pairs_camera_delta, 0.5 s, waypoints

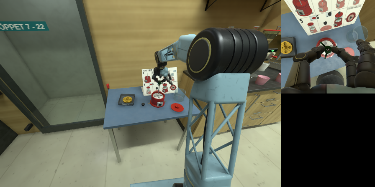R 175 -118 917, 11 47 87, 99 5 -16, 19, tips 0 -23 176, 30 95 176, 0 20 178, -30 106 172. Base. Head -6 35. Camera 702, 0 -81 -58

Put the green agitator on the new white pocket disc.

position x=+1 y=+52 z=+36 grip=-15 thumb thumb_x=+0 thumb_y=+12 thumb_z=-5 index index_x=+0 index_y=+0 index_z=+0 middle middle_x=+0 middle_y=-18 middle_z=-7 ring ring_x=+0 ring_y=+4 ring_z=-3 | base forward=+0 left=+0 turn_left=+0.0
